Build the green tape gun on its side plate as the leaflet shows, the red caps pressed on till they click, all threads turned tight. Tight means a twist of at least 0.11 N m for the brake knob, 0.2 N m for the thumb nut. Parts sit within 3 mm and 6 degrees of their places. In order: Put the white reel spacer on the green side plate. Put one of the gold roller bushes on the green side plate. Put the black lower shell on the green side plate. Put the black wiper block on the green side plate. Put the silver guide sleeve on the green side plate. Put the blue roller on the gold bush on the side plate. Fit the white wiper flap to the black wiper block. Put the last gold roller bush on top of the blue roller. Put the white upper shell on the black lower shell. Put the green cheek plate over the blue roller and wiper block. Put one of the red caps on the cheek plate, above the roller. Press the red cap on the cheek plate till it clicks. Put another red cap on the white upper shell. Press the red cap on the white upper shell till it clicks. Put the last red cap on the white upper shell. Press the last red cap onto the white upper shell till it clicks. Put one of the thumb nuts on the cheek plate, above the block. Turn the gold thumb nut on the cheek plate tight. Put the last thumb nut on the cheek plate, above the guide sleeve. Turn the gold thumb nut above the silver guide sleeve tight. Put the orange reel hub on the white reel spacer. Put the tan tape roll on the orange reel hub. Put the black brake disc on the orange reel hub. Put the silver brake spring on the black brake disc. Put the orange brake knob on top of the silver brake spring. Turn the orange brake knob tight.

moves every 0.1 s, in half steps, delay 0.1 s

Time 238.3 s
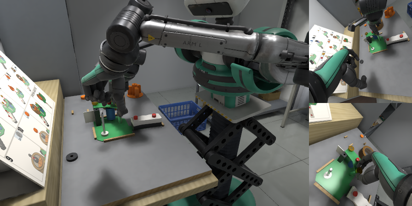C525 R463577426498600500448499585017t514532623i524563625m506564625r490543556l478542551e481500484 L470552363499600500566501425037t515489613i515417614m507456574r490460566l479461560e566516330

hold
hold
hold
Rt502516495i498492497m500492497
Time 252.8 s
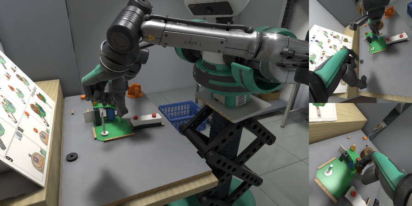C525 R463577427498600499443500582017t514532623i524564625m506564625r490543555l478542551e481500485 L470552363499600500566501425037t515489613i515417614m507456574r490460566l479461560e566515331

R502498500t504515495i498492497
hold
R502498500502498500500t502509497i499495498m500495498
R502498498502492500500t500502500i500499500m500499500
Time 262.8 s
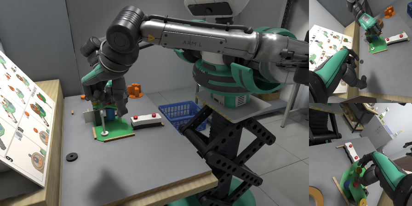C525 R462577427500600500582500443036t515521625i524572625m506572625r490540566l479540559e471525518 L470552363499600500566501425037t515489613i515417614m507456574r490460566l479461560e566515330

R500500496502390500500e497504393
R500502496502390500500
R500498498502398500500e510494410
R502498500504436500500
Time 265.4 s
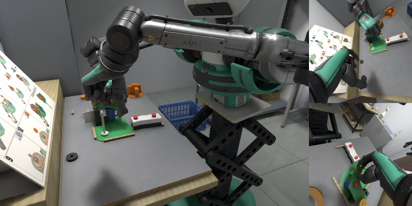C525 R462577427501600501562500422016t514533624i524565625m506564625r490540559l479541554e473524522 L470552363499600500566501425037t515489613i515417614m507456574r490460566l479461560e566515330

R502498502498606500500r500501498l500500498
R502498500498596500500e532448549 Le500500500
R502498500498584500500e528436522
R502498498498578500500r499501499l500501499
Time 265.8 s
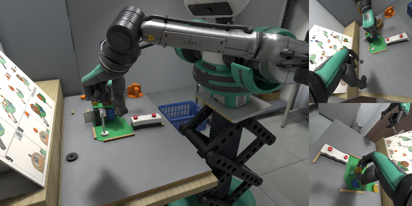C525 R463578428501600500503500400016t514533624i524564625m506564625r490541558l479541552e478517532 L470552363499600500566501425037t515489613i515417614m507456574r490460566l479461560e566515330

R504498498500576500500
R504498498500574500500e507470491
R502498498500578500500r500501499e489512487
R502498498500590500500e478522472
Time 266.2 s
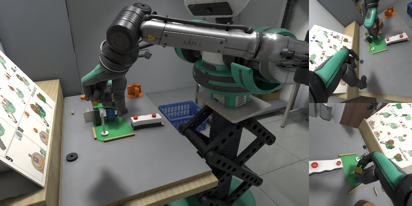C525 R463578428501600499450500413016t513532624i524564625m506564625r490542557l478542552e481506532 L470552363499600500566501425037t515489613i515417614m507456574r490460566l479461560e566515331

R500498498500600500500
R500498498502606500500
R500498496502608500500e485472396
R500498498502608498500t507524491r500501499l500500499
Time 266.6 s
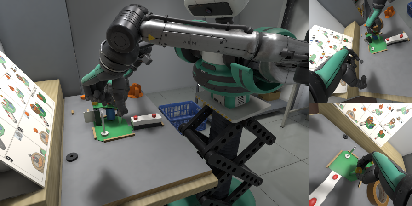C525 R463578427500600498405500469016t511532624i524563625m506564625r490542556l478542551e477507521 L470552363499600500566501425037t515489613i515417614m507456574r490460566l479461560e566515330

R500498500502592500500t509525490e496488405
R500498502502552500500i498492497m499486494
R500498502502518500500
hold
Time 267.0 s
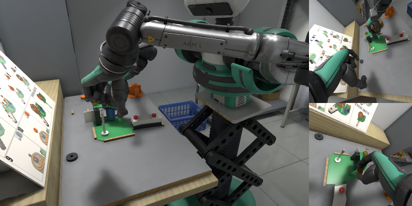C525 R463578426499600498402500521015t512533623i524560624m506566625r490543555l478542551e476504503 L470552362499600500566501425037t515489613i515417614m507456574r490460566l479461560e566515330

Rt509524491
R500498504500514498500
R500498502500550498500
R500498502500566500500e501506446
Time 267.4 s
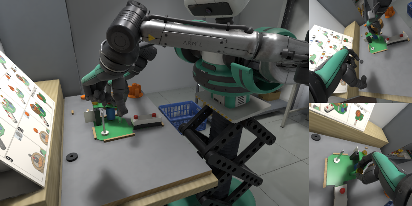C525 R463577427500600498404500529016t513533624i524560624m506566625r490543555l478542551e476504502 L470552363499600500566501425037t515489613i515417614m507456574r490460566l479461560e566515331

R500500500502542500500
Rm500484493
hold
R502498504
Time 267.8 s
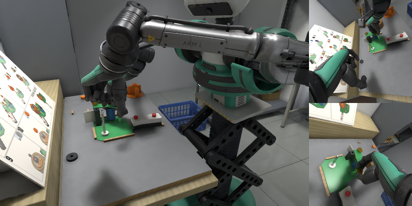C525 R463578426499600499415499552015t512533624i524560624m506566625r490543555l478542551e476505495 L470552363499600500566501425037t515489613i515417614m507456574r490460566l479461560e566515330

Rt506515495i498495498m500490496
R500496502t501503500i500499500m499498500
Rt500499500i500501500m499501500
R500494502t500499500i500502500m499502500
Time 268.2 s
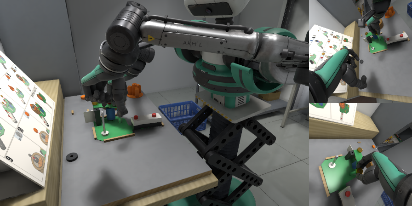C525 R463577426499600499415499552018t512531624i524561625m506566626r490543555l478542551e476505495 L470552363499600500566501425037t515489613i515417614m507456574r490460566l479461560e566515331

R502488502t500499500i500502500m500503500
R502480502t500499499i500502500m500503500
R502480500t501492500i500508500m500507500r500498502l500499502
R500488500t502491500i499509501m501506500r500499503l500499503
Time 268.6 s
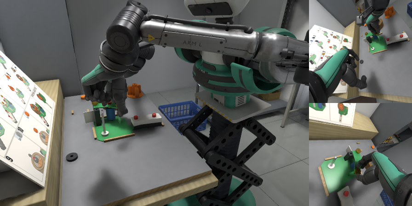C525 R463574427499600499415500552022t512529624i525564625m505569626r490543555l478542551e476504496 L470552363499600500566501425037t515489613i515417614m507456574r490460566l479461560e566515331

Rm501503500r500498507l501498506
Rr500500505l501500504
Rt501499500i500502500r500499503l501500502
R501492506498496500500t501496501i500504500m500502500r500500502l500500502
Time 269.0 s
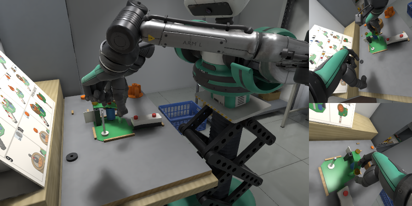C525 R463574427499600499415500552037t514521624i524572626m506574626r490541562l478540556e476504496 L470552363499600500566501425037t515489613i515417614m507456574r490460566l479461560e566515330

R502474518498482500500t501493501i500507500m500506500r500500502
R505466535498466502500t501494500r500500502
R508478551498450502500r500500502l500500502e510488597
R509492561496440502500e516500622
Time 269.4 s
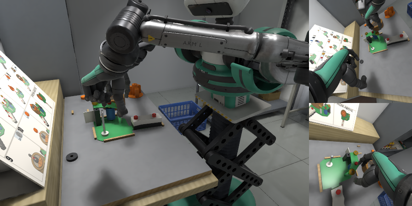C525 R464569433499600497405500531049t515515624i524579626m506579626r490541564l478540558e477501510 L470552363499600500566501425037t515489613i515417614m507456574r490460566l479461560e566515330

R509498565496436502500r500500502e523518634
R508500567496436502500r500499501l501499501e534536639
R507500565498436500500r500499501
R509502565498436500500
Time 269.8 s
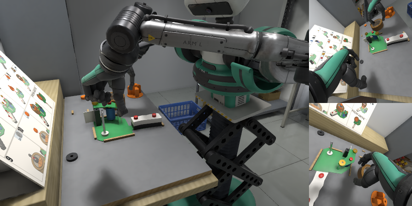C525 R465569447500600495401500484050t515514624i524579626m506580626r490540566l479539560e484508539 L470552363499600500566501425037t515489613i515417614m507456574r490460566l479461560e566515331

R507500565496436500500
R507500565498438500500
R507500565498438500500
R507502565498436498500
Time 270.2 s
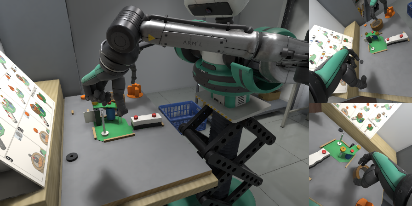C525 R467569459503600493416499446050t515514624i524579626m506580626r490540566l479539560e497521558 L470552363499600500566501425037t515489613i515417614m507456574r490460566l479461560e566515330

R507502565498436498500
R507502565498436498500
R507502565500434498500
R507500565500434498500
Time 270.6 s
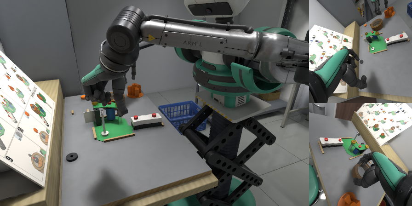C525 R469569474508600494456498410050t515514624i524579626m506580626r490540566l479539560e516537571 L470552363499600500566501425037t515489613i515417614m507456574r490460566l479461560e566515330

R507500563500434496500
R507502563500434496500e502508498
R507504563502436496500e494504497
R507510561502436496500
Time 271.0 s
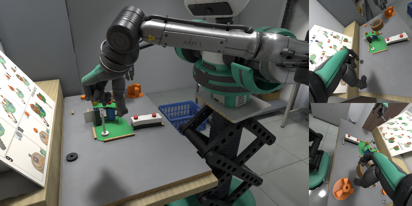C525 R470569486510599497496497400050t515514624i524579626m506580626r490540566l479539560e518539572 L470552363499600500566501425037t515489613i515417614m507456574r490460566l479461560e566515330

R509526557502438496500
R508542547504450496500
R506550529504468498500
R503544514504484498500
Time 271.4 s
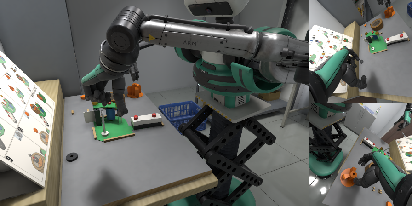C525 R472577497512599502536498407050t515514624i524579626m506580626r490540566l479539560e517538571 L470552363499600500566501425037t515489613i515417614m507456574r490460566l479461560e566515331

R501524506
hold
hold
R500508500t500502500i500498500m500498500
R498518500500502502500t500507500i500493500m500492500
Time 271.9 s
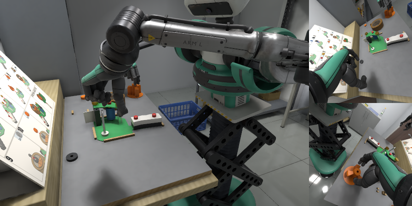C525 R472581498512599504538499408050t515514624i524579626m506580626r490540566l479539560e516538571 L470552363499600500566501425037t515489613i515417614m507456574r490460566l479461560e566515331

R498520500t500512500i500488500m500488500
R500516500t500511500i500488500m500487500
Rt500510500i500489500m500489500
Rt500508500i500494500m500494500
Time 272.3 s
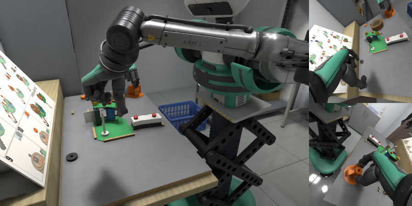C525 R471584498512599504537499407027t515525624i524567626m506567626r490540566l479539560e517538571 L470552363499600500566501425037t515489613i515417614m507456574r490460566l479461560e566515331

Rt500499500i500496500m500496500
Rt500506498i499496498m500496498r500500499l500500499
Rt501514495i499493497m500493496r500500497l500500497
Rt502521493i498491496m500491495l501500497
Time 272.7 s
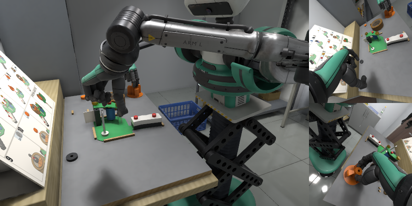C525 R471584498511599504537499407022t515526624i524563625m506563626r490540566l479539559e517538571 L470552363499600500566501425037t515489613i515417614m507456574r490460566l479461560e566515331

Ri499491497r500500497
R500496500t502520494i498490497m499490496r500500497l501501497
R502472500
R502442500r500500497
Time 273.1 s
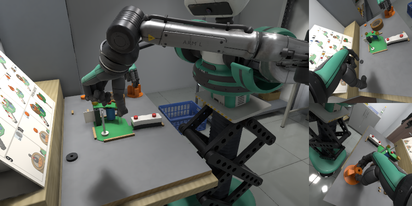C525 R471584498512599504538499407020t515528624i524563625m506563625r490540562l479539556e517538571 L470552363499600500566501425037t515489613i515417614m507456574r490460566l479461560e566515331

R500416498r500500497l500500498
R499400492502504500500
R494402471502510500500i499489497r500501497l500500498
R490414449500518498500
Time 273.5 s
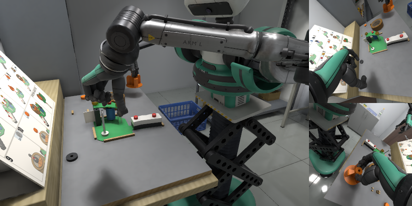C525 R472568497511599504536499407020t515528624i523563625m506562625r491540559l479540553e515536571 L470552363499600500566501425037t515489613i515417614m507456574r490460566l479461560e566515331

R484440424500528498500
R480466406500536500500t501520494m500491497r499501499l500501499
R479486398500538500500e460456471
R477496394498538500500e459450466
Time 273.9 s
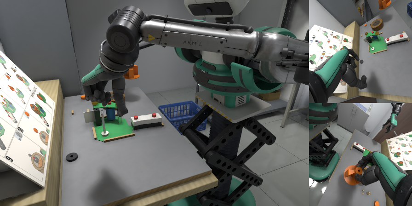C525 R469555482512599503518500402019t515528624i524563625m506563625r490541557l479540552e506529566 L470552363499600500566501425037t515489613i515417614m507456574r490460566l479461560e566515331

R477500394498540502500r500502499l500501499
R479502394498540502500
R479500394498540502500
R479500396498540502500
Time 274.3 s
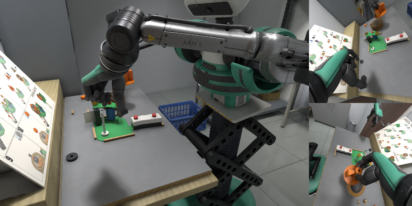C525 R464554457513599499486501401019t515528624i524563625m506563625r490543556l478541551e494515555 L470552363499600500566501425037t515489613i515417614m507456574r490460566l479461560e566515331

R477500394498540502500e460442428
R477500394498540502500e465436419
R477500394500540502500e470436409
R477500394500540502500e476438400
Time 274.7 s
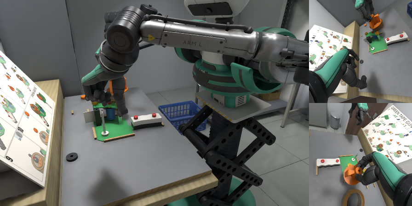C525 R459554437512599496461501408019t515528624i524563625m506563625r490543556l478542551e488506542 L470552363499600500566500425037t515489613i515417614m507456574r490460566l479461560e566515331

R475500393498538502500e483444392
R476502400498538502500e491452391
R481508420498530502500e498464407
R487516445500522502500e500480432
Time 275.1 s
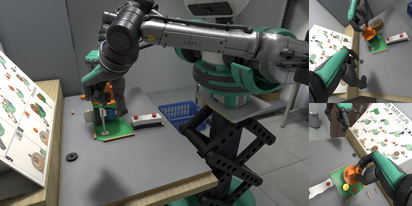C525 R454554414511599493437501422019t515528624i524563625m506563625r490543556l478542551e484494520 L470552363499600500566501425037t515489613i515417614m507456574r490460566l479461560e566515331

R492514473500512502500
R497506494
hold
hold
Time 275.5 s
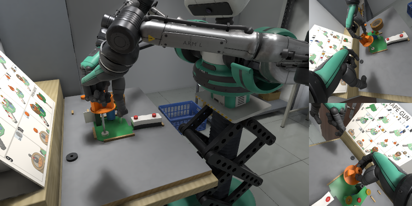C525 R453557407510599492430501429019t515528624i524563625m506563625r490543556l478542551e484492510 L470552363499600500566501425037t515489613i515417614m507456574r490460566l479461560e566515330

R500500500
hold
R498504500500500502500
R496510500498500504500
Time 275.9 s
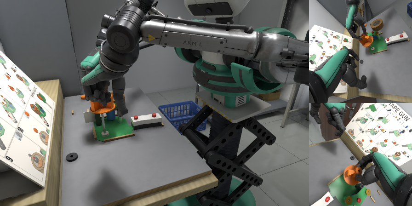C525 R453557407509599491430500429019t515528624i524563625m506563625r490543556l478542551e484492510 L470552363499600500566501425037t515489613i515417614m507456574r490460566l479461560e566515331

R496512500498500504500
R498512502t503520494m500490496
R500514500500500502500
R502520500
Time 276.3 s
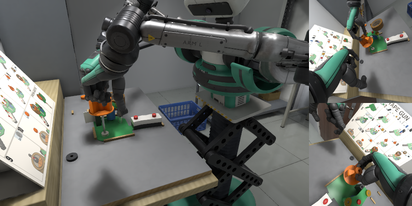C525 R451560407507599490430498429019t515528624i524563625m506563625r490543556l478542551e483492510 L470552363499600500566501425037t515489613i515417614m507456574r490460566l479461560e566515331

R502530500
R500542500
R500554502e485522493
R498556500e480530494
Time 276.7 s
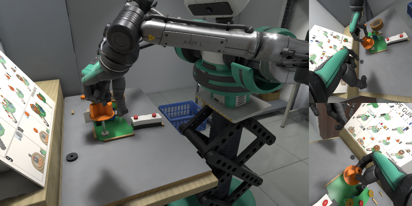C525 R452565407506599490429498429019t516528624i524563625m506563625r490543556l478542551e482493509 L470552363499600500566501425037t515489613i515417614m507456574r490460566l479461560e566515331

R500552500e483528492
R502552500e480536498
R502544500e482534498
R500532500
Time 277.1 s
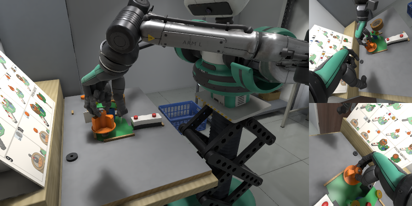C525 R451577407507599491430498429019t516528624i524563625m506562625r490543556l478542551e478500508 L470552363499600500566501425037t515489613i515417614m507456574r490460566l479461560e566515331

R500516500
R500506500
hold
hold
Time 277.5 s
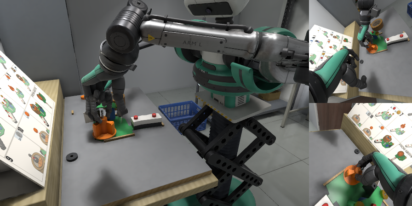C525 R451582407506599490429498429019t516528624i524563625m506562625r490543556l478542551e477503507 L470552363499600500566501425037t515489613i515417614m507456574r490460566l479461560e566515331

hold
Rt501510497i499495498m500495498
Rt500501500i500500501m500499500
R500494500t500499500i500501500m500501500
R500492500t500499500i500502500m500502500
R500484500t500499499i500502499m500502499
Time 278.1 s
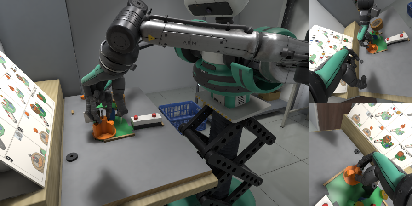C525 R451581406506599490430498429023t516526624i524564626m507564626r490543556l478542551e477503507 L470552363499600500566501425037t515489613i515417614m507456574r490460566l479461560e566515331

R502474500t500498500i500503500m500503500
R502472500t500494500i500507500m500507500r500499504l500499503
R500478502t500496500
R500488502r500498507l501498506
